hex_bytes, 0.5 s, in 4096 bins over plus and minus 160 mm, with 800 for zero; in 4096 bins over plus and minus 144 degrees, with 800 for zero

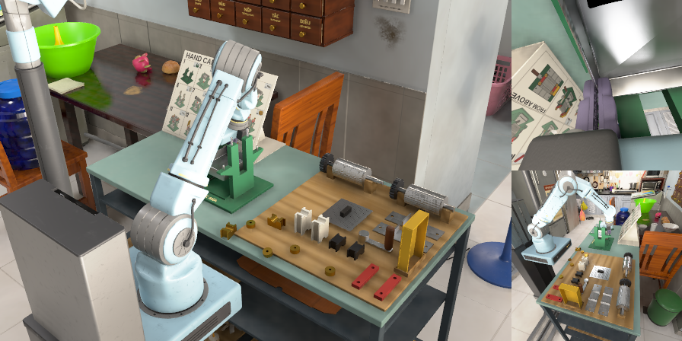R -99 849 1548, -21 96 17, -66 -1 -75, 2. Base. Camera 955, -1 52 86, 100 3 0

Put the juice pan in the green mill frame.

8A77FAA6C800800800FFF800800800
